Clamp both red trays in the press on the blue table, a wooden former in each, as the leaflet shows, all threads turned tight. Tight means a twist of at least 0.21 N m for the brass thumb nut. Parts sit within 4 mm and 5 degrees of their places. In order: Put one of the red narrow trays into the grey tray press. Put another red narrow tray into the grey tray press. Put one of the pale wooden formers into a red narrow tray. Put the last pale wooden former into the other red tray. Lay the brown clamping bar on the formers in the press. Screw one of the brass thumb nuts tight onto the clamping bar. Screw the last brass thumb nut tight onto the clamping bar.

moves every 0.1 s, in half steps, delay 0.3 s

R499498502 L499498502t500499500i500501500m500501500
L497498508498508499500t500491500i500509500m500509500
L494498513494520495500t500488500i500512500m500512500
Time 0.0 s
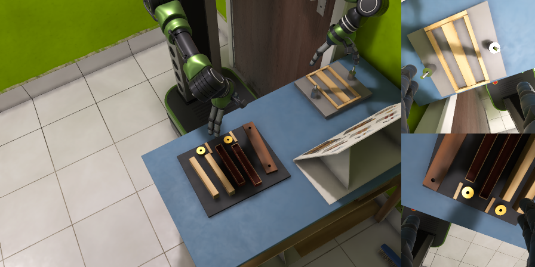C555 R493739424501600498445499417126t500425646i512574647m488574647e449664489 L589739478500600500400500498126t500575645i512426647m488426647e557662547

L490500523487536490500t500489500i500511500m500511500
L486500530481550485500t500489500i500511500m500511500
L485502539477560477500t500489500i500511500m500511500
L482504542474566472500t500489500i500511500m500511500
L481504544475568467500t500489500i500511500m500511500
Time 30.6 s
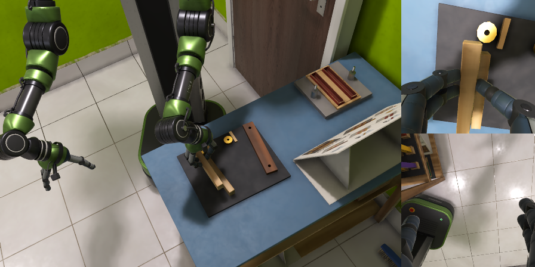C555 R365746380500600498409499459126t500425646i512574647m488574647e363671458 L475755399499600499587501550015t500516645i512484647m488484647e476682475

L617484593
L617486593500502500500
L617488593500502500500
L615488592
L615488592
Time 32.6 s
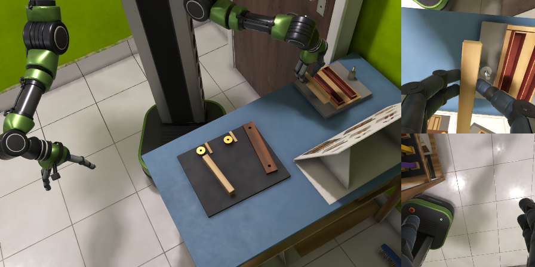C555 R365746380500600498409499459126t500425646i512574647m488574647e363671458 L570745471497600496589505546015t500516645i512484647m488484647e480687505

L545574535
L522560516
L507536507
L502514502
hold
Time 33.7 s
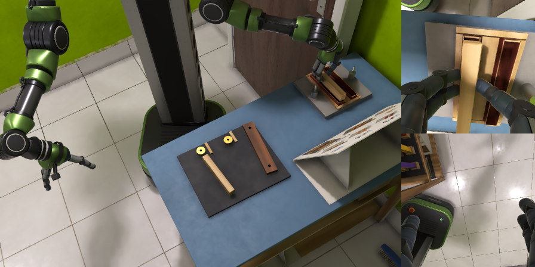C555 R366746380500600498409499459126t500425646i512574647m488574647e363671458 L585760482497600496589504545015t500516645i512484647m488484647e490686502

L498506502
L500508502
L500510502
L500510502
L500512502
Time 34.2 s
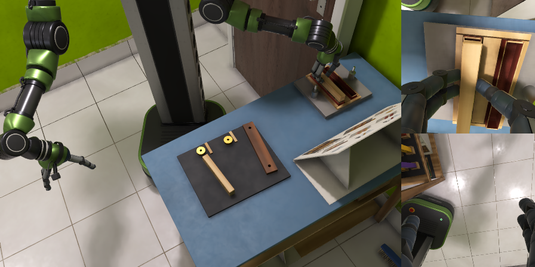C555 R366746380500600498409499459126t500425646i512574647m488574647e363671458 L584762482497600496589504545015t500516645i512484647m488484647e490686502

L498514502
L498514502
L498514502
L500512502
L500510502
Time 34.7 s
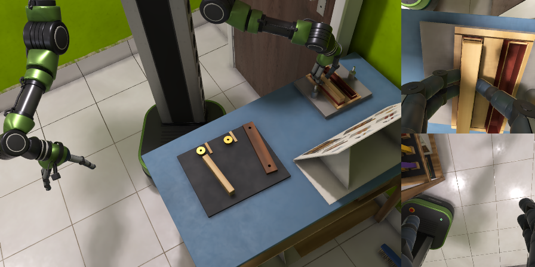C555 R366746380500600498409499459126t500425646i512574647m488574647e363671458 L584765482497600496589504545015t500516645i512484647m488484647e491686502

L500506502
hold
hold
Lt500486494m500514494
L500500502
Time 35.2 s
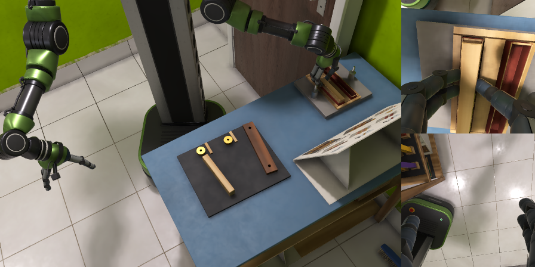C555 R365746380500600498409499459126t500425646i512574647m488574647e363671458 L584767482497600496589504545015t500516645i512484646m488484647e492686502

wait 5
Lt500487495i500513495m500512495
Lt500494498i500506498m500505498
L500498502t500501500i500499500m500499500
Lt500502500i500498500m500498500
Lt500503500i500497500m500497500
Lt500504500i500497500m500497500
Lt500505500i500495500m500495500
hold
Lt500503501
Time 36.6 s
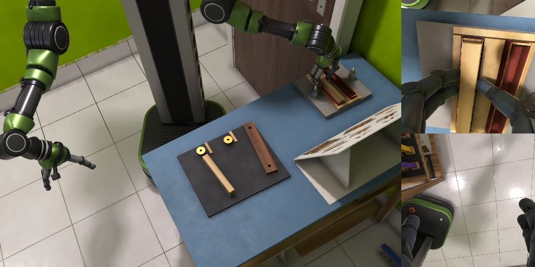C555 R366746380500600498409499459126t500425646i512574647m488574647e363671458 L585766482497600496589504545022t500520645i512481647m488481647e491686502

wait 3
L498496502t500501500i500499500m500499500
L498478502
L496452500
L483426488500500498500
L466406474499500494500
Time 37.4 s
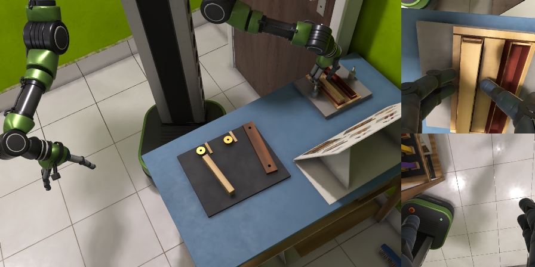C555 R366746380500600498409499459126t500425646i512574647m488574647e363671458 L585766482497600496589504545031t500525646i512476647m488476647e491686502

L440408456497498486500
L420424437494498479500
L401448425491498475500
L394470417487498472500
L390488414485498472500
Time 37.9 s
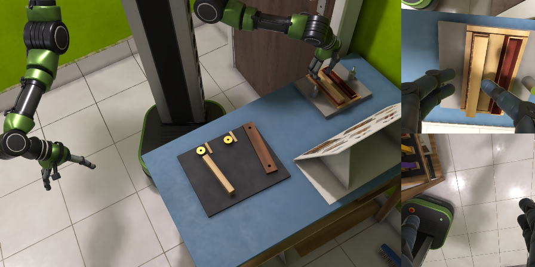C555 R366746380500600498409499459126t500425646i512574647m488574647e363671458 L579751477502600495589500546032t500525646i512476647m488476647e481687505

L388500412481498474500
L390508414478500480500
L390512412476500483500
L392516412477502494500
L392518412480502500500
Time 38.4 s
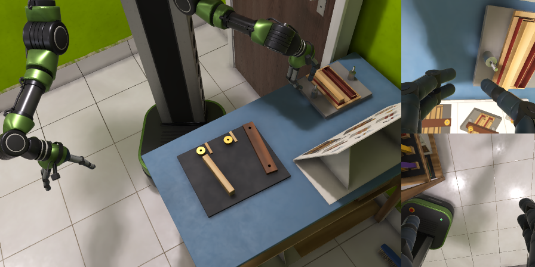C555 R365746380500600498409499459126t500425646i512574647m488574647e363671458 L557746460521597486587488548032t500525646i512476647m488476647e467685519

L392518412483502508500
L393518410485502512500
L393516408488502517500
L393516410490504519500
L393516410496504522500
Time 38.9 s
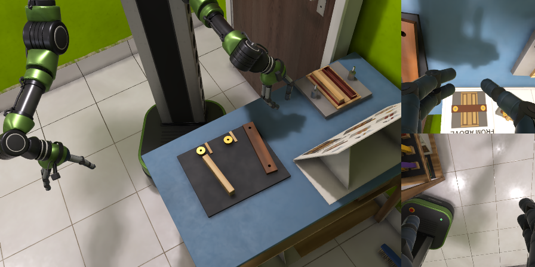C555 R365746380500600498409499459126t500425646i512574647m488574647e363671458 L535749442524593473587491549032t500525646i512476647m488476647e473684526

L395516411500504524500
L395516409503502524500
L393516408508502523500
L393514406510500519500
L393514406512500515500
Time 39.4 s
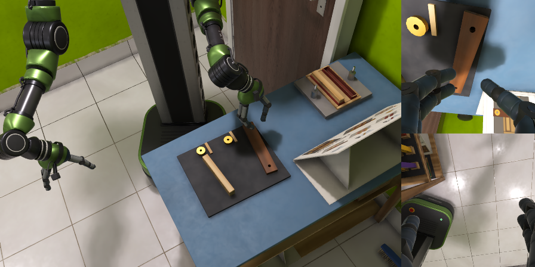C555 R365746380500600498409499459126t500425646i512574647m488574647e363671458 L513752424512594469588504548032t500525646i512476647m488476647e480686516

L395514409513500511500
L398512415513500509500
L413512429509500507500
L431510445508500505500
L457508465
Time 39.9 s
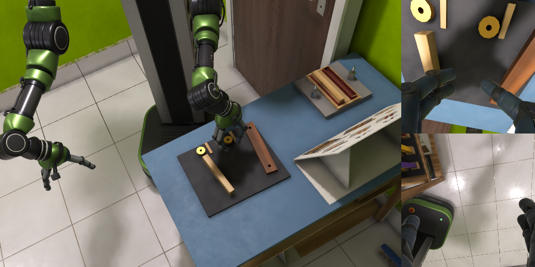C555 R365746380500600498409499459126t500425646i512574647m488574647e363671458 L491756405502597476587510549032t500525646i512476647m488476647e480686493

L478504484
hold
hold
hold
L498516498512498501500
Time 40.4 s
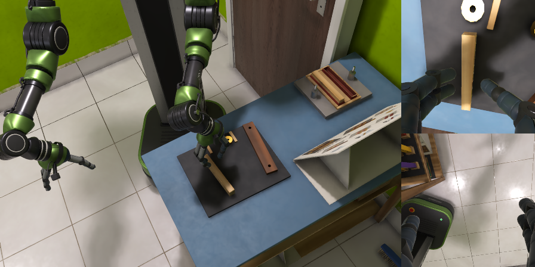C555 R365746380500600498409499459126t500425646i512574647m488574647e363671458 L480758396500598481587510549032t500525646i512476647m488476647e478684482

L496534496524496500500
L495544493532494501500
L497546494530494501500t500495500i500505500m500504500
L498542498522496500500m500505500
L500536502t500495500i500505500m500505500
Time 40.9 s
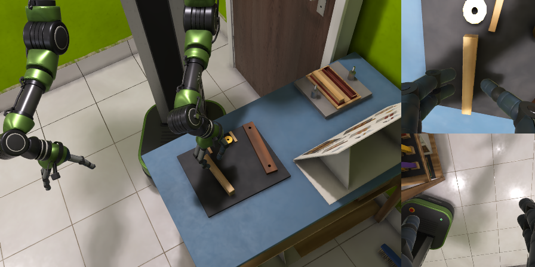C555 R365746380500600497409499459126t500425646i512574647m488574647e363671458 L479761396500599488586506551032t500525646i512476647m488476647e477682474

L500522504t500495500i500505500m500505500
Lt500495500i500505500m500505500
Lt500495500i500505500m500505500
L500500502t500499500i500501500m500505500
Lt500495498i500503499m500503499
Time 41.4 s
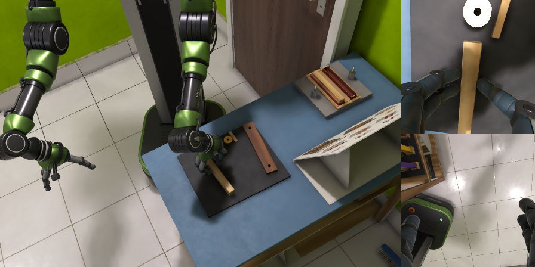C555 R365746380500600498409499459126t500425646i512574647m488574647e363671458 L479769395500600500585500553020t500519646i512482647m488482647e476677464

Lt500489495i500508497m500507497
Lt500482492i500513495m500511495
Lt500482492i500514494m500513494
L506490505m500513495
L511470509t500484494
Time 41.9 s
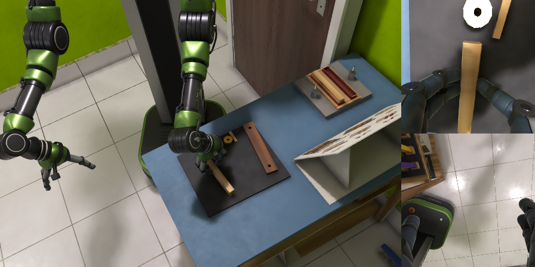C555 R365746380500600498409499459126t500425646i512574647m488574647e363671458 L479769395500600500585500553016t500517645i512484647m488484647e475677464

L530458525
L555454548
L581462571498502500500
L600468585
L607474594498502500500
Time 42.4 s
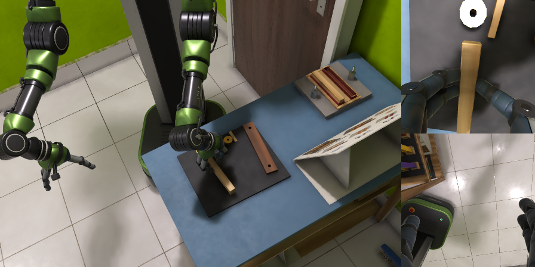C555 R365746380500600498409499459126t500425646i512574647m488574647e363671458 L482765397500600500585500553015t500516645i512484646m488484646e478680471

L611478594500502500500
L611480594500502500500
L611480594500504500500
L611480594
L611478596
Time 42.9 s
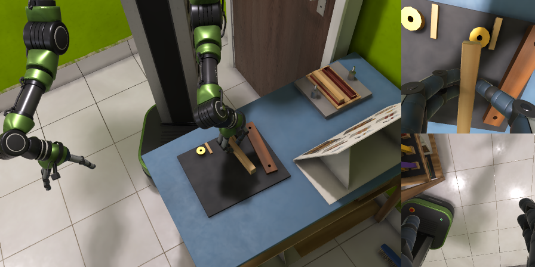C555 R365746380500600498409499459126t500425646i512574647m488574647e363671458 L502759414499600499586501552015t500516645i512484646m488484646e483686492

L611478596498502498500
L611478596
L611480594498502500500
L611480594
L611480594500504498500
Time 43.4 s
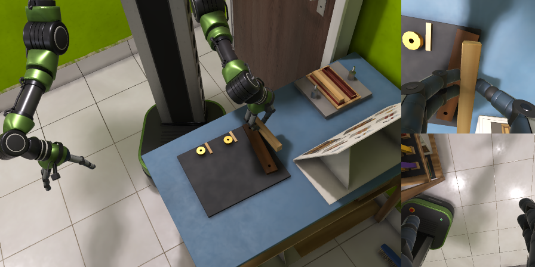C555 R365746380500600498409499459126t500425646i512574647m488574647e363671458 L525755432498600498587502550015t500516645i512484646m488484646e481687506

L611480594500504498500
L611480594
L613480594498502498500
L613478594498502498500
L613480594
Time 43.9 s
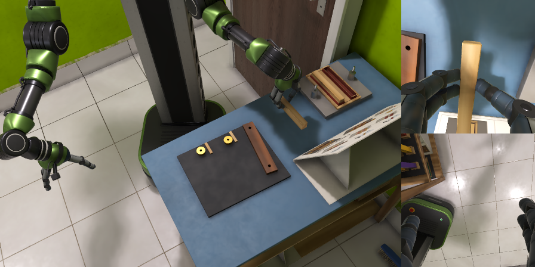C555 R365746380500600498409499459126t500425646i512574647m488574647e363671458 L548751451497600498588503548015t500516645i512484646m488484646e478687509

L613480594500504498500
L613482592
L613488594500504498500
L613500594
L606522587498502500500
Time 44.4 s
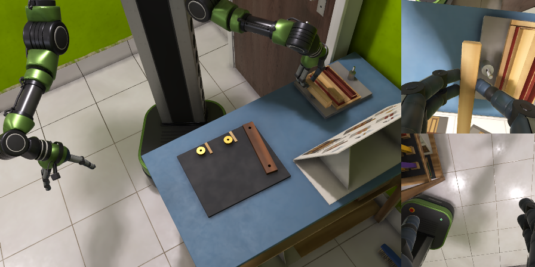C555 R365746380500600498409499459126t500425646i512574647m488574647e363671458 L571748469497600497588504547015t500516645i512484646m488484646e483687504

L593548576
L570566558
L542572537
L520558518500502498500
L508534505
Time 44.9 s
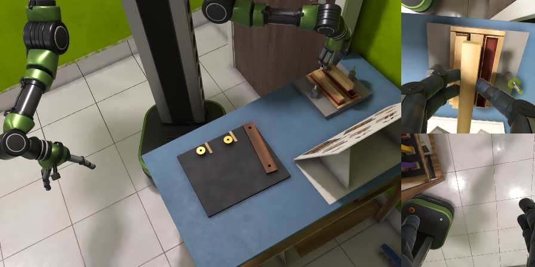C555 R366746380500600498409499459126t500425646i512574647m488574647e363671458 L593751486496600496589505545015t500516645i512484646m488484646e497685501

hold
hold
hold
hold
L498500500
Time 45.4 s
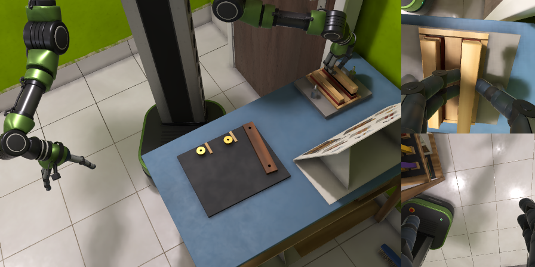C555 R366746380500600498409499459126t500425646i512574647m488574647e363671458 L597760489497600496589504544015t500516645i512484646m488484646e500685501

L500502498500498498500t500485494m500514495
hold
L500502500
L500502500
L498506502
L498508502
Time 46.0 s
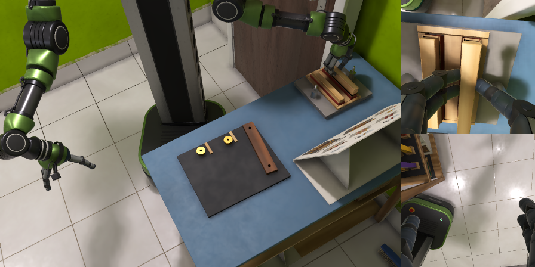C555 R366746380500600498409499459126t500425646i512574647m488574647e363671458 L597761489498600497589503545015t500516645i512484646m488484646e500685501

L498510502
L500512502
L500512502
L498514502
L498514502
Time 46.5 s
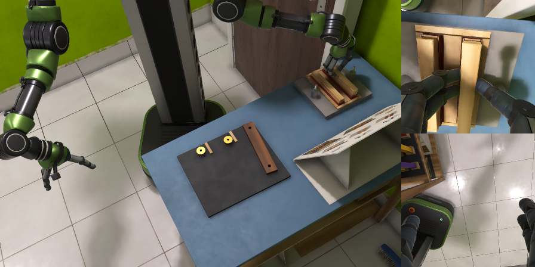C555 R366746380500600498409499459126t500425646i512574647m488574647e363671458 L597763489498600497589503545015t500516645i512484646m488484646e501685501

L500514502
L500512502
L498508502
L498504502
hold
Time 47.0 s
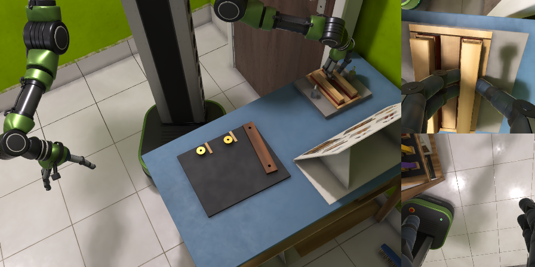C555 R366746380500600498409499459126t500425646i512574647m488574647e363671458 L597766489498600497589503545015t500516645i512484646m488484646e502684500

hold
L498502502t500488495i500511496m500511495
Lt500495499i500504499m500504499
L498500502t500501500i500499500m500499500
L498494502
L496472500t500502500i500498500m500498500
L491446493t500503500i500497500m500497500
L469426473499500492500t500507500i500493500m500492500
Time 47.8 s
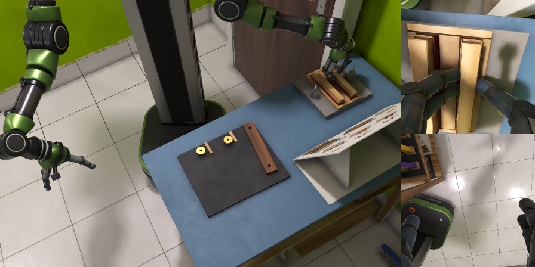C555 R366746380500600498409499459126t500425646i512574647m488574647e363671458 L597766489498600497589503545019t500518645i512482647m488482647e502684500

L443422450498502480500t500516500i500485500m500485500
L415438429495504469500t500514500
L400458413492504461500
L391480406486506458500
L390496402484506460500
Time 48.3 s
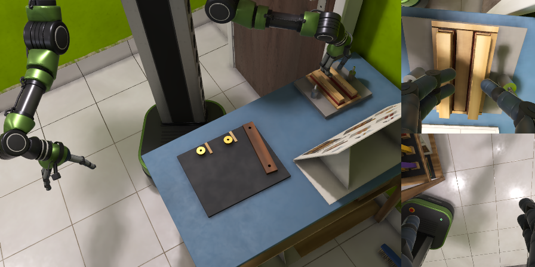C555 R366746380500600498409499459126t500425646i512574647m488574647e363671458 L590754482507600496589496545044t500531645i512470647m488470647e489686502

L389504402481508470500m500499500
L394508401480508480500
L394510401483508492500
L396510401484508500500
L396510401487508509500
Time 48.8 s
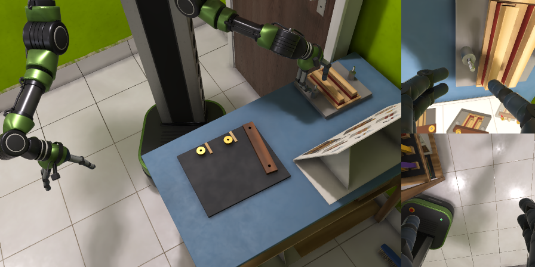C555 R365746380500600498409499459126t500425646i512574647m488574647e363671458 L569752462530594485588479542051t500535645i512466647m488466647e469685514

L396510401488508515500
L396510399494510521500
L396510399500510524500
L396510399503510526500
L396510399507508525500
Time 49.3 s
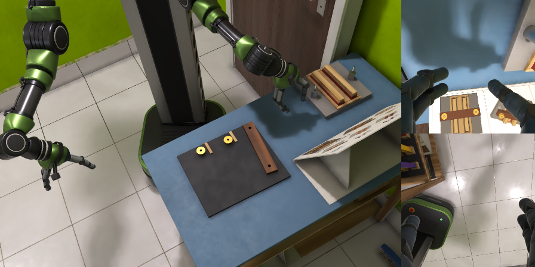C555 R365746380500600498409499459126t500425646i512574647m488574647e363671458 L547754442525594476591486539052t500535645i512466647m488466647e472685520

L400514401510508521500
L405520408512506517500
L427532430
L451540453507504507500
L474532477504502504500
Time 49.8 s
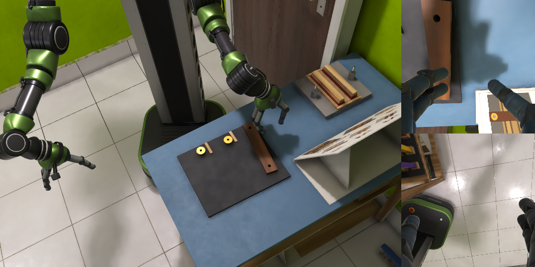C555 R365746380500600498409499459126t500425646i512574647m488574647e363671458 L526757422510597480594497534052t500535645i512466647m488466647e480687509

hold
hold
L498500502
hold
hold
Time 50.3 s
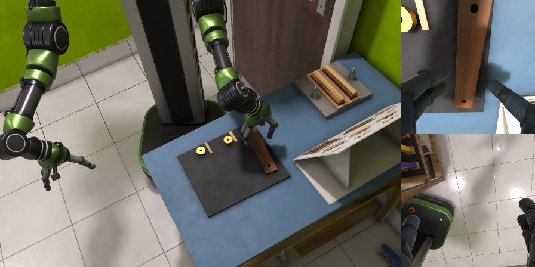C555 R365746380500600498409499459126t500425646i512574647m488574647e363671458 L520762416507598483594499533052t500535645i512466647m488466647e482687502

hold
L502518500512500505500
L502534500521500508500
L502546498527502511500
L500546498525502511500t500496500i500504500m500504500
L500542500517500508500t500495500i500505500m500505500
L500534502i500505500m500505500
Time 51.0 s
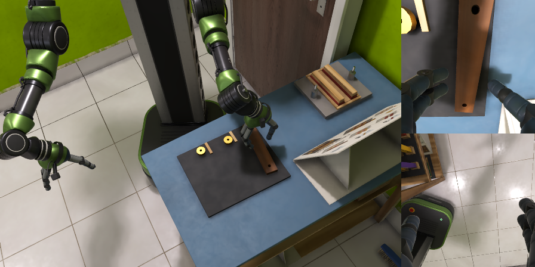C555 R365746380500600497409499459126t500425646i512574647m488574647e363671458 L520766416504599490594499533052t500535645i512466647m488466647e483686496

L500522504t500495500i500505500m500505500
L500510504502500500500t500495500i500505500m500505500
Lt500495500i500505500m500505500
Lt500501500i500505500m500505500
L502502502i500501500m500506500
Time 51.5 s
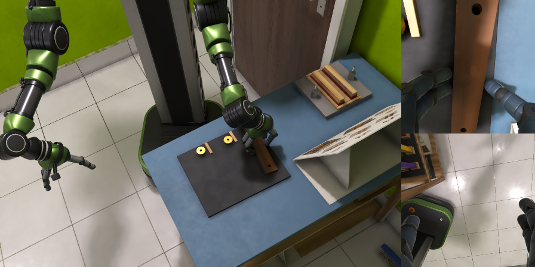C555 R365746380500600498409499459126t500425646i512574647m488574647e363671458 L520773416500600500595500533040t500529645i512472647m488471647e485685489

Lt500496499i500503499m500503499
Lt500488497i500507498m500507498
Lt500483495i500512496m500512496
L504492504t500483495i500514496m500514496
L509472509500498500500t500485495
L526456525500492500500
